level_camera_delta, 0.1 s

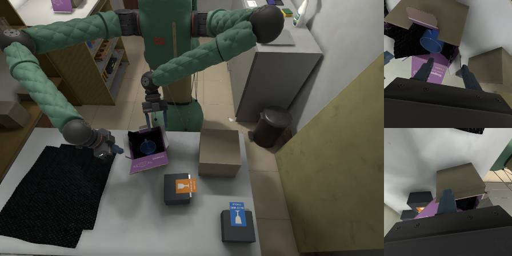R -308 741 391, 40 91 13, -29 -1 96, 0. L -155 734 517, 12 73 -68, 95 11 28, 67. Base. Camera 1657, 1 82 57, 100 -1 0

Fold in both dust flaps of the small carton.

R514498504500500500501 L493496499497500509500 B500500500
